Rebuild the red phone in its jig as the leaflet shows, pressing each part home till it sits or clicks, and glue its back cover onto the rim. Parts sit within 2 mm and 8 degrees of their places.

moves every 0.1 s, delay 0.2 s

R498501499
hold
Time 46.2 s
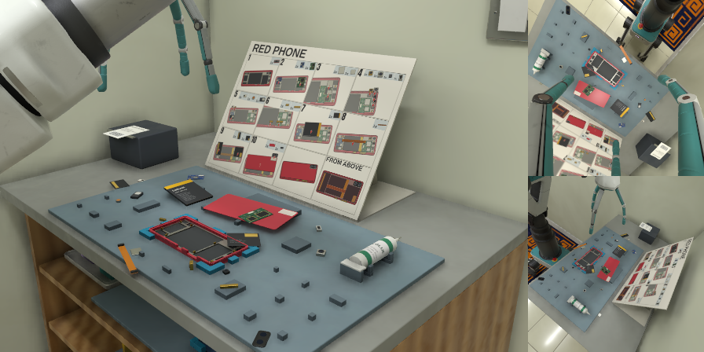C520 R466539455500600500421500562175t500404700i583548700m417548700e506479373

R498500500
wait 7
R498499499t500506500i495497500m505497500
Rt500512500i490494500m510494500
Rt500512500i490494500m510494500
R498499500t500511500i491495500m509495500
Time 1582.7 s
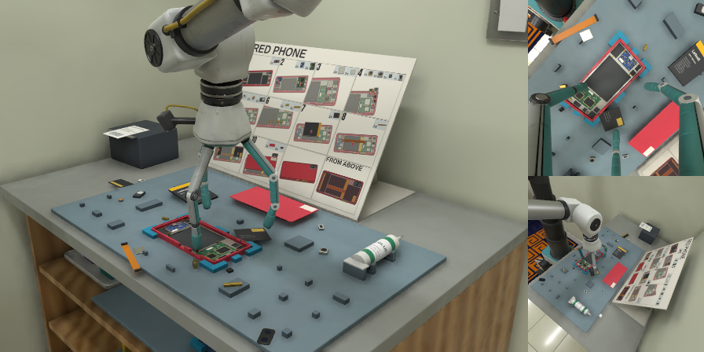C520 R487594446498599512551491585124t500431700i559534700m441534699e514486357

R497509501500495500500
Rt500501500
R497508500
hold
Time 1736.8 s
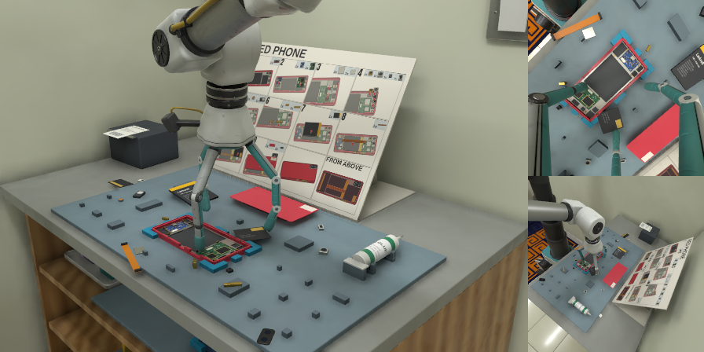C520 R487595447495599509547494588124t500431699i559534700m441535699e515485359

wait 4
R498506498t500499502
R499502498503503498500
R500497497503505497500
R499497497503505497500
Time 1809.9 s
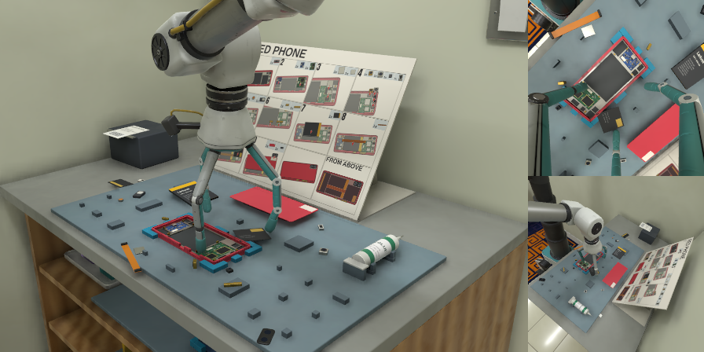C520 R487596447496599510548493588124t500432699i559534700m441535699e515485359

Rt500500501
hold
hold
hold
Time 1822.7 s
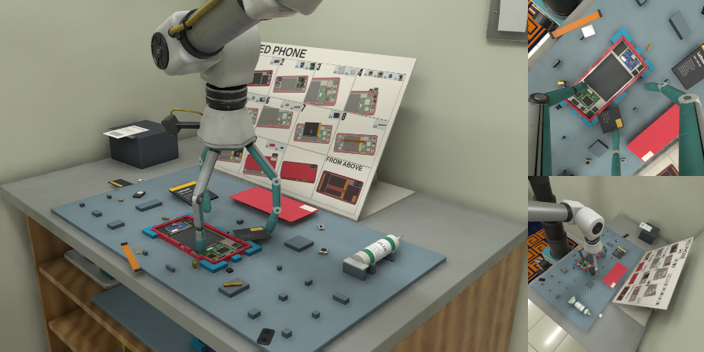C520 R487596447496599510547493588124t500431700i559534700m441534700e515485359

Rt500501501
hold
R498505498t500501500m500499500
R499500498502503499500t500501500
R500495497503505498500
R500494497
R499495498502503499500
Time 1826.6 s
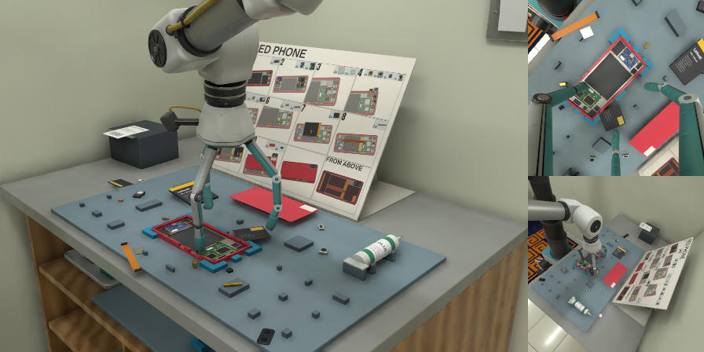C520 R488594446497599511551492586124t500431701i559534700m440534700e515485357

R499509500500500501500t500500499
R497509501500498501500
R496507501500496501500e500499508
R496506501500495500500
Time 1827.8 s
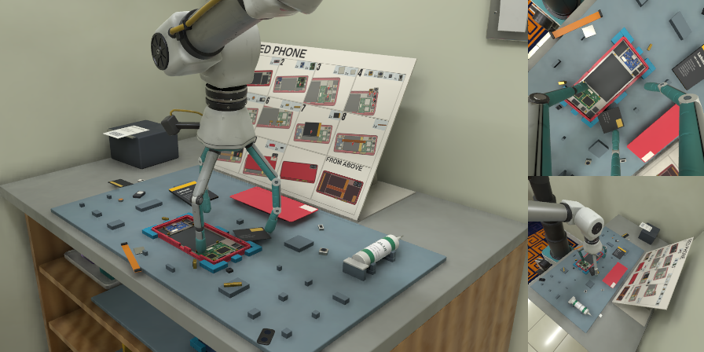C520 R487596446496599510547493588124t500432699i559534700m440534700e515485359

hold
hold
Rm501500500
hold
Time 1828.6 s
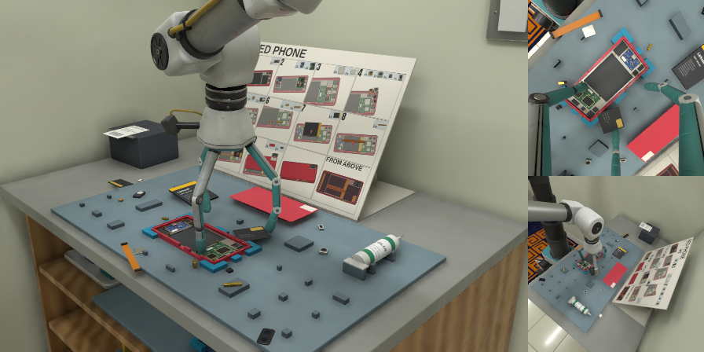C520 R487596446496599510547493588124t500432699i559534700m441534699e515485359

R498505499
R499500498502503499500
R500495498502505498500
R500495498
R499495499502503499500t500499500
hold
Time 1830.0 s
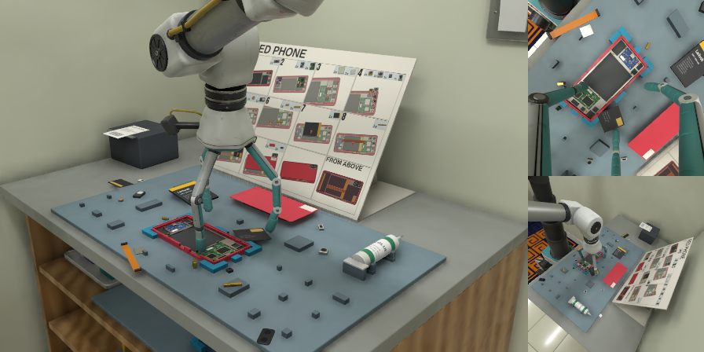C520 R487596447496599511549492587123t500433699i559534700m441534699e515485358

hold
Rt500497501
hold
R498506498
R498506498t500496500
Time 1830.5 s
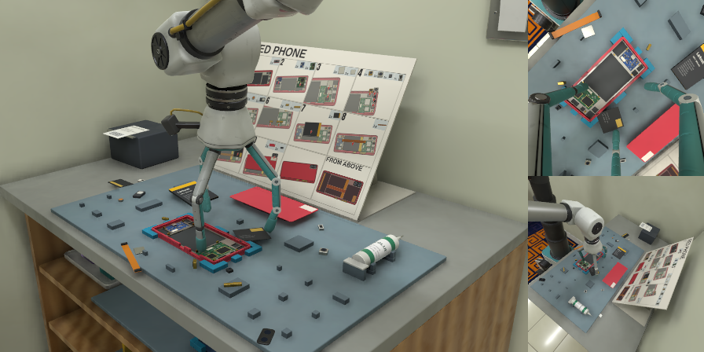C520 R487596447496599510548493588123t500433700i559534700m441534699e515485359

hold
hold
Rt500496500
hold
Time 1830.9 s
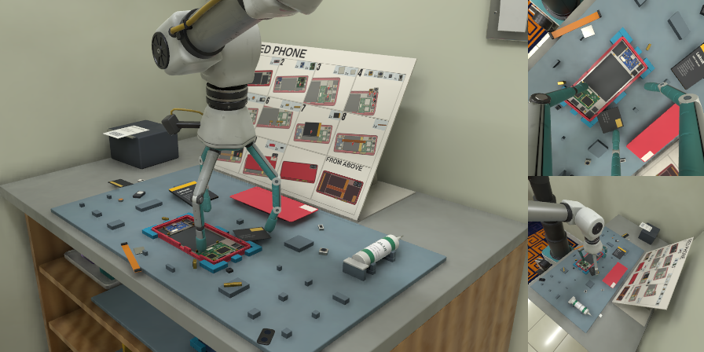C520 R487596447495599510548493588123t500432700i559534700m441534699e515485359

Rt500496500
hold
hold
Rt500496500
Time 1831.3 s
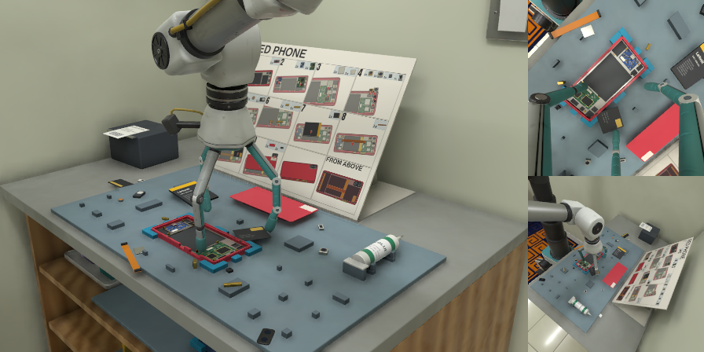C520 R487596447496599510548493588123t500432700i559534700m441534699e515485359

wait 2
R498505497m499500500
R499500496502502498500t500495500
R499496496502505498500
R499495496
Rt500497499
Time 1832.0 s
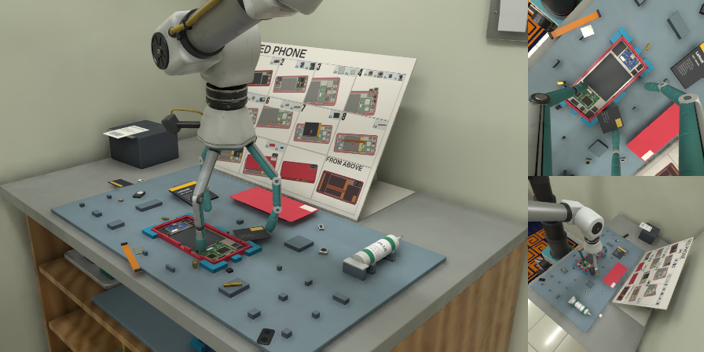C520 R487595447496599510548493587124t500431700i559534700m441534699e515485359

R499498499t500501499
R499500500t500504500
R499505500500500500500
R498509500
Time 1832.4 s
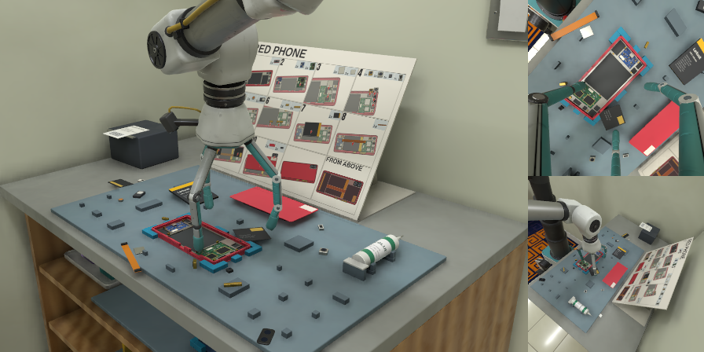C520 R488594446498599512551491585126t500428699i559534700m440534699e515485357

R497510501500498501500t500501500
R496507501500495501500
R496506501
hold
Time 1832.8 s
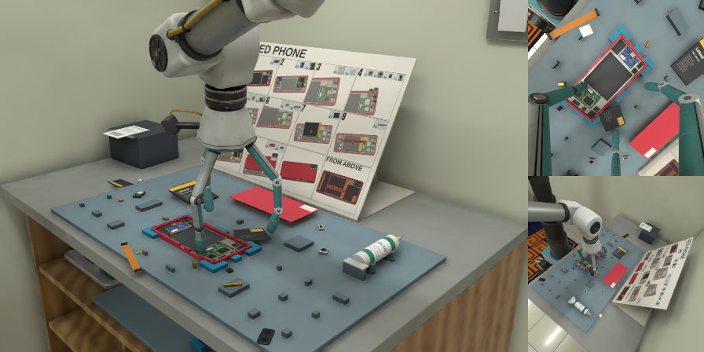C520 R488596446497599511550492586124t500432699i559534700m440534699e515486357

hold
Rt500500501
R498505499
hold
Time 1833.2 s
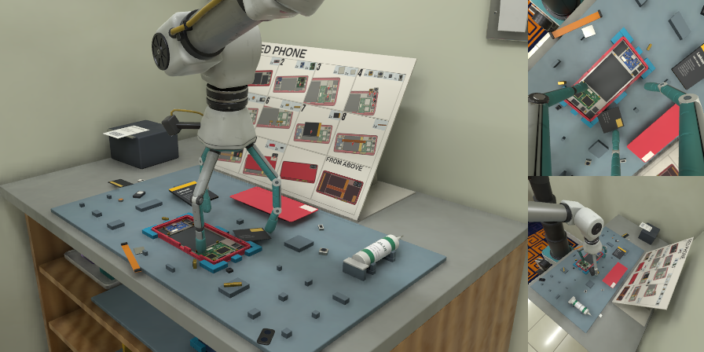C520 R487596446495599510547493588124t500432699i559534700m440534699e515485358

hold
hold
hold
hold
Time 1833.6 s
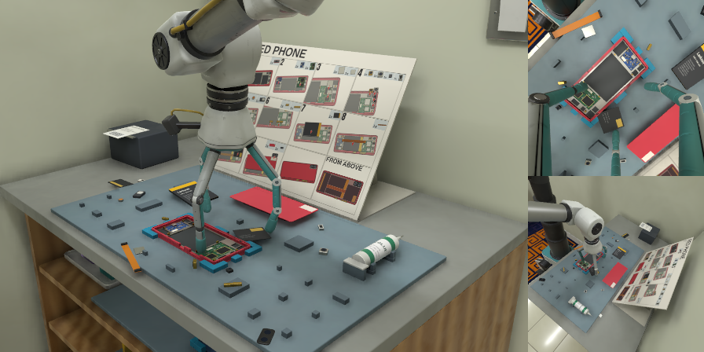C520 R487596446495599510547493588124t500432699i559534700m440534699e515485359

hold
hold
Rm501500500
hold
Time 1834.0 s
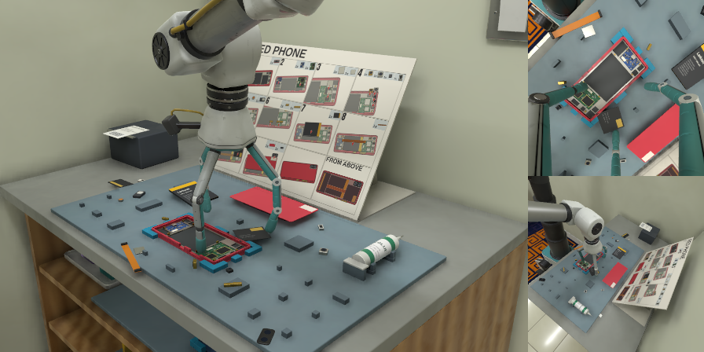C520 R487596447495599510547493588124t500431699i559534700m440534699e515485359

hold
hold
hold
hold
R499500498502503498500
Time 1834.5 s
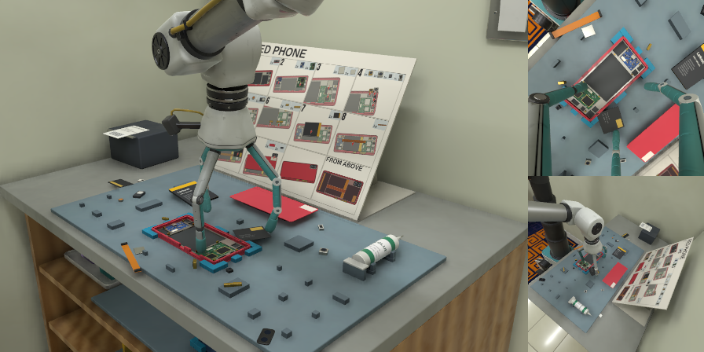C520 R487596447495599510547493588124t500431699i559534700m441535699e515485359

R499495497502505498500
R499494497
R499495498
R499498499501501499500
R499501500
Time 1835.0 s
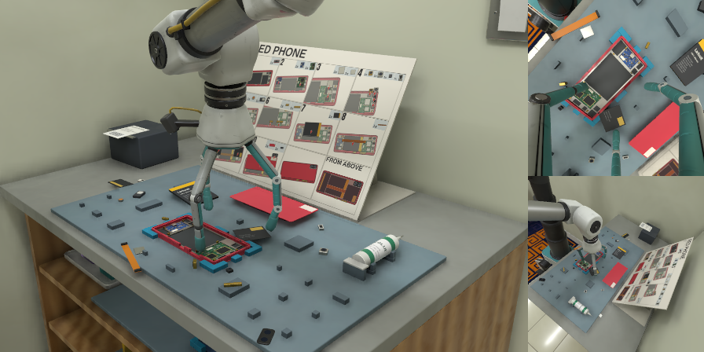C520 R488594446497599511551492586124t500432700i559534700m441534699e515485357

R499505500
R498509500500500500500
R497509501500498501500
R496507502500495501500
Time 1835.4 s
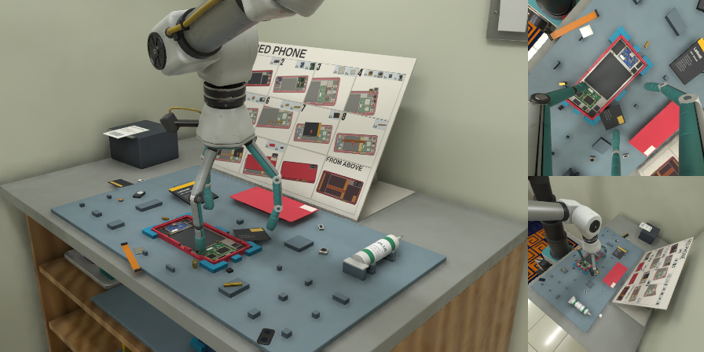C520 R488595446498599512551491585124t500432700i559534700m441534699e515486356

hold
hold
hold
hold
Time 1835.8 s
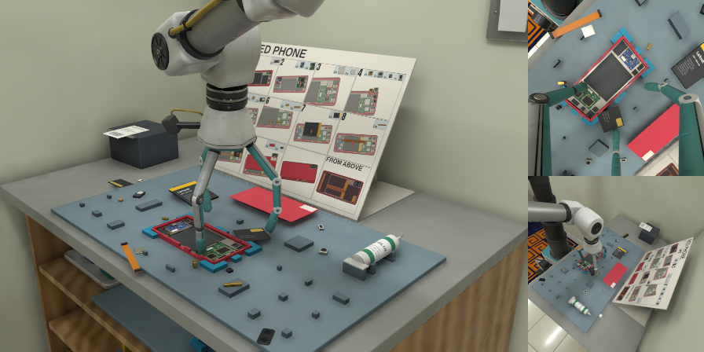C520 R487596447496599510548493588124t500431699i559534700m441534699e514486358

hold
hold
Rt500501500
hold
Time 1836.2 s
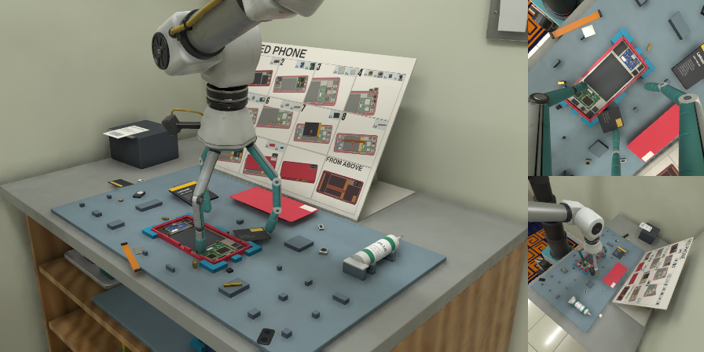C520 R487596447495599510547493588124t500431699i559534700m441534699e514486358

hold
R498505499
hold
hold
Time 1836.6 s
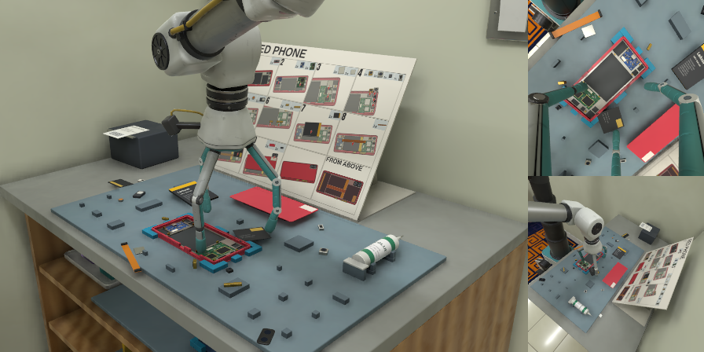C520 R487596446495599510547493588124t500431699i559534700m441534699e514486358

Rt500501501
hold
Rm500499500
hold
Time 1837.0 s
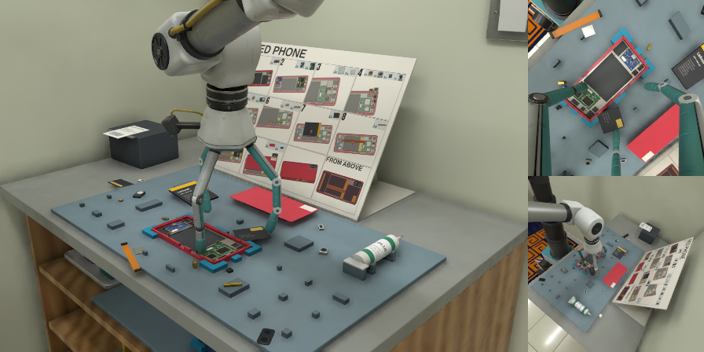C520 R487596446495599510547493588124t500431699i559534700m441535699e514486358

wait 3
R499500498502503498500m499499500e501498499
R499495497502505498500
R500494497t500501501
hold
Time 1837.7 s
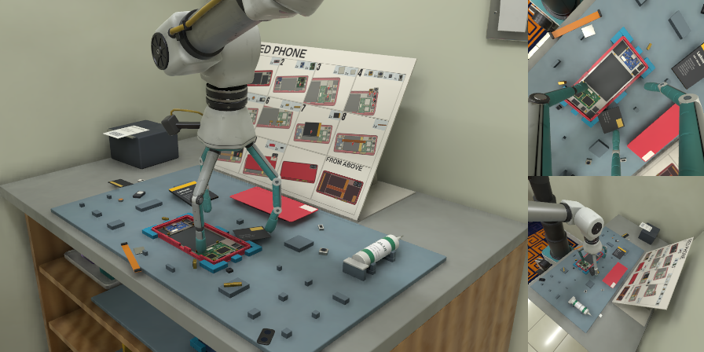C520 R487596446496599510549493587124t500432700i559534700m441534699e515486358

Rm501501500
R498500500t500499499
R498505501
R498509500500500500500
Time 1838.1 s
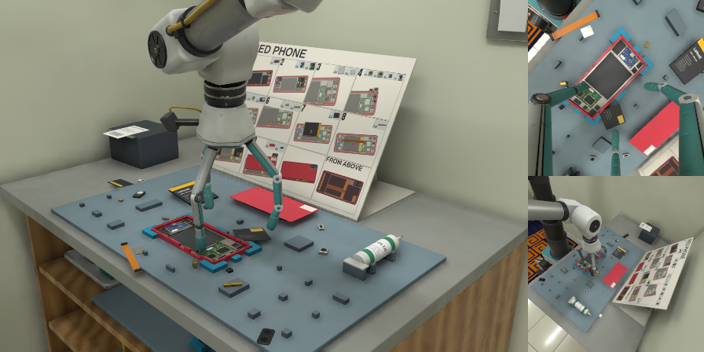C520 R488594446498599512551491586123t500432700i559534700m441534699e515485357

R497510501500498501500
R497508501500496501500
R496507501500496500500
R497506500t500500501
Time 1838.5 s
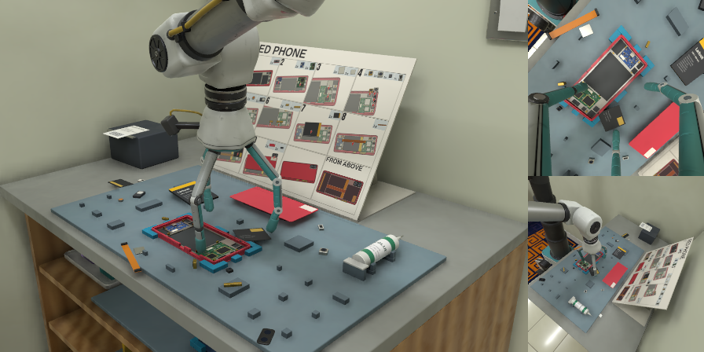C520 R488596446497599512550492586124t500432699i559534700m441534699e515485357

hold
hold
hold
hold
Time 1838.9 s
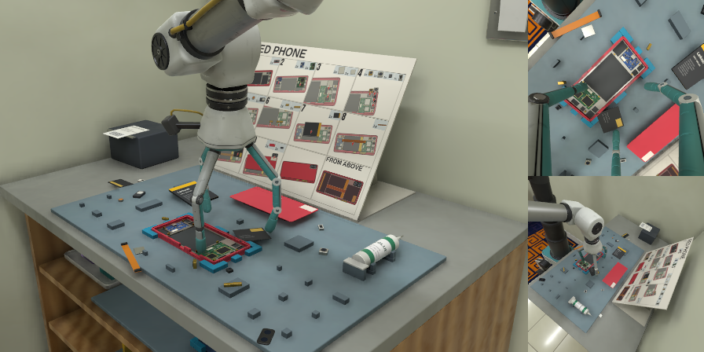C520 R487596447496599510548493588124t500431699i559534700m441534699e515485359

Rt500500501
hold
hold
hold
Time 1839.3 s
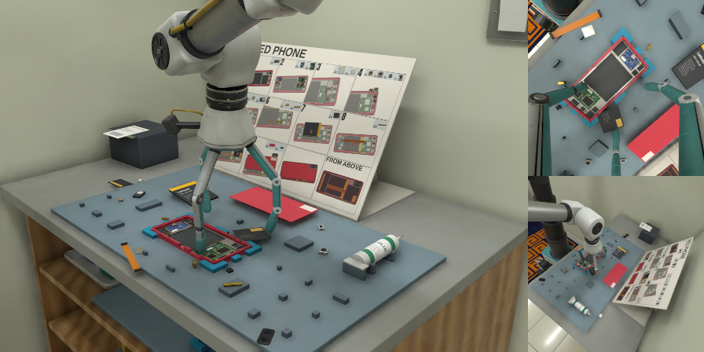C520 R487596447496599510548493588124t500432700i559534700m441534699e515485359

hold
hold
hold
hold
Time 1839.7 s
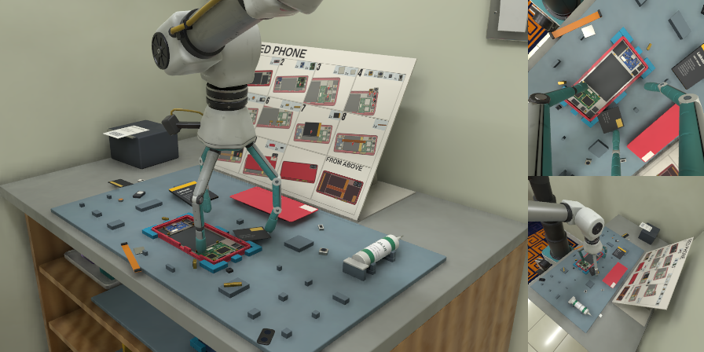C520 R487596447496599510548494588124t500432700i559534700m441534699e515485359

hold
hold
R498506498502500499500
R498505498
R499500498502502498500
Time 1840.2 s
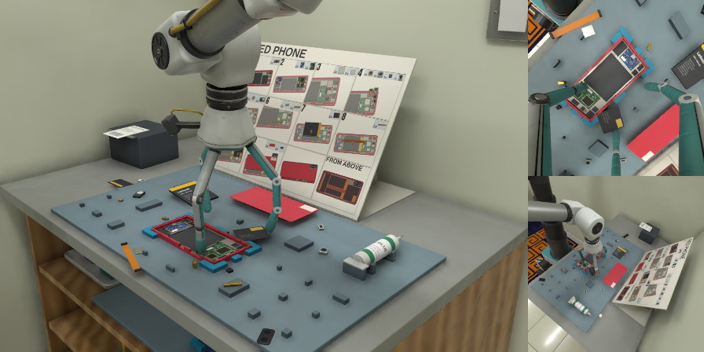C520 R487596447496599510547494588124t500432700i559534700m441535699e515485359

R500495497503505498500m500499500
R500495497
R499496498502503499500t500500499
hold
hold
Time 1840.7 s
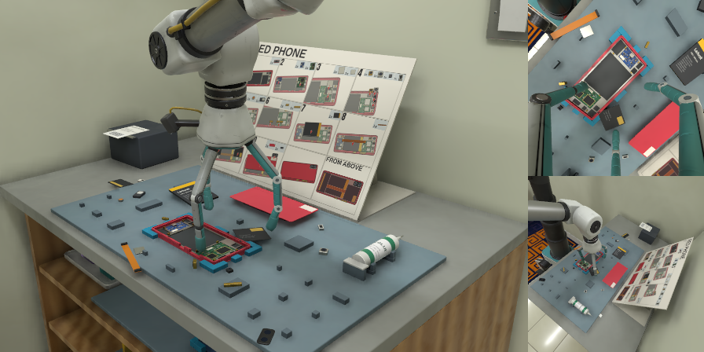C520 R488594446497599512551491586124t500432700i559534700m441534699e515485357

R498505500
R498509500
R498510500500497500500
R497507501499495501500
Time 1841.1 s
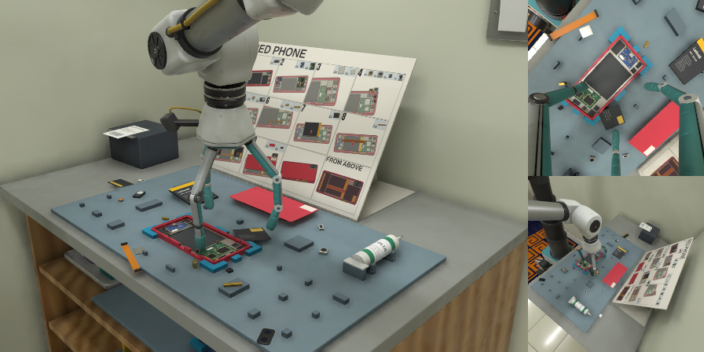C520 R488595446498599512551491585123t500432699i559534700m441534699e515485357

R497507500t500498501
R497506499
R498505498501499499500
hold
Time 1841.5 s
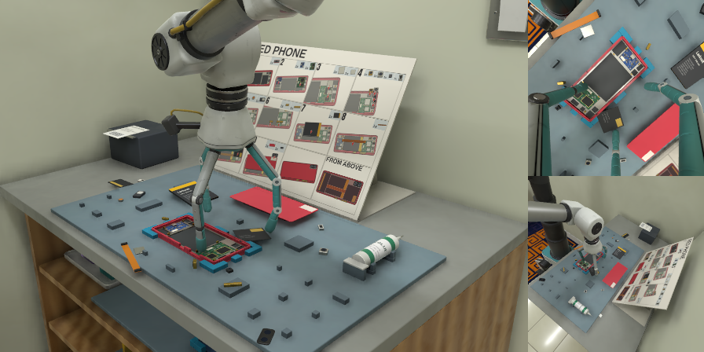C520 R487596447495599510548493588123t500433699i559534700m441534699e515485359

Rt500497500
R498506498
hold
Rt500497500
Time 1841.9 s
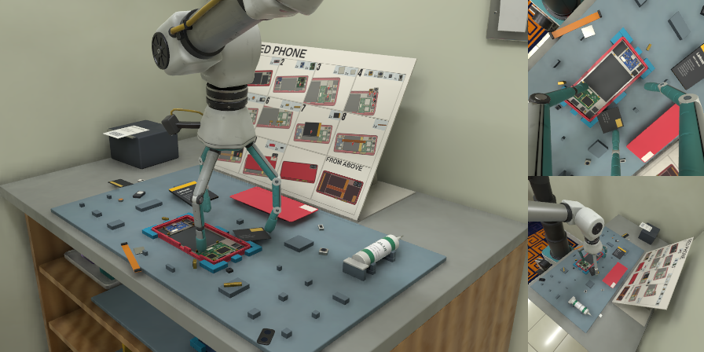C520 R487596447495599510547493588123t500433700i559534700m441534699e515485359

hold
Rt500496500
hold
Rt500496501
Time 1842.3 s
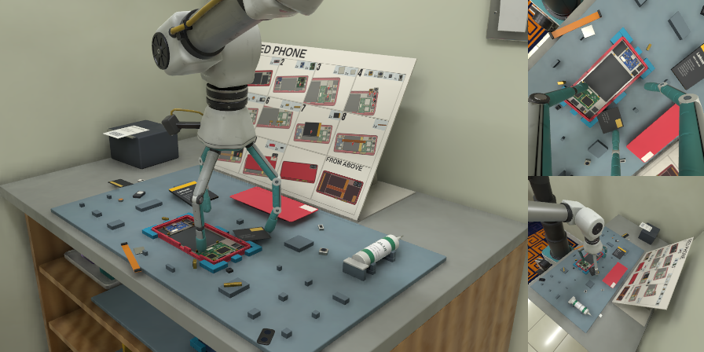C520 R487596447495599510547493588123t500433699i559534700m441534699e515485359

hold
hold
Rt500495500
hold
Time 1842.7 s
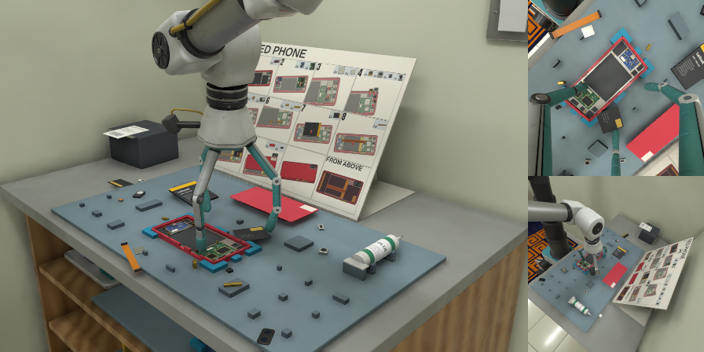C520 R487596447495599510547494588123t500432700i559534700m441534699e515485359

hold
R498505497m500501501
R499500496502503498500
R500496496502505498500t500495499
R500495496502505498500m500499500
hold
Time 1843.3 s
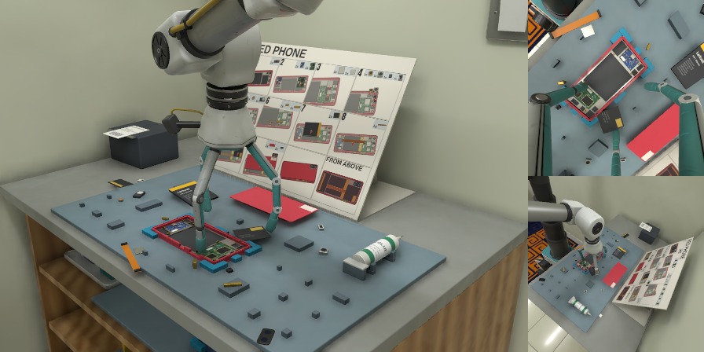C520 R487596446496599510548493587125t500431700i559534700m440535700e515485359

Rt500503500
hold
R498500500t500503501
Rt500502500
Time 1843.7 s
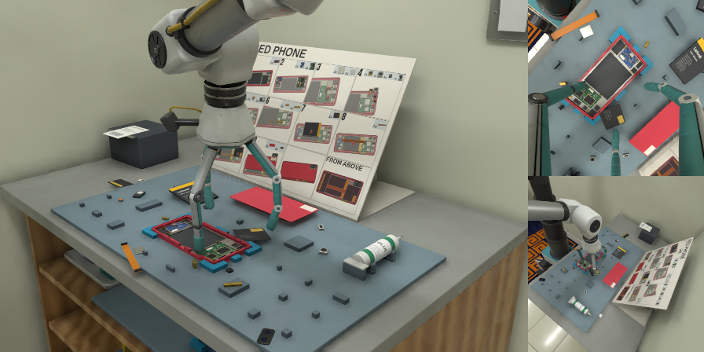C520 R488594446498599512551491585125t500429699i559534700m440534700e515485357

Rt500501500
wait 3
R498503500
R499507500
R498510500500499501500
R497510500500496501500
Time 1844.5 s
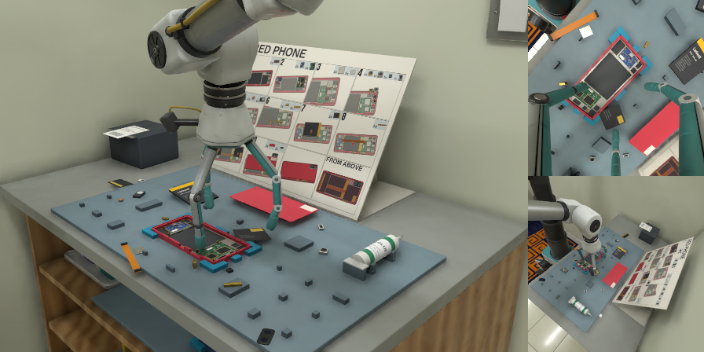C520 R488594446498599512551491585124t500432699i559534700m440534700e515485357

R497510501500495500500
R497509500
hold
hold
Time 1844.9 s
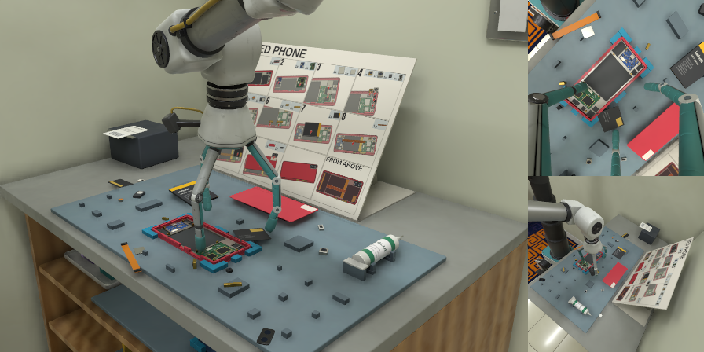C520 R487595447495599510548494588124t500431699i559534700m440534700e515485358

hold
Rt500500502
hold
hold
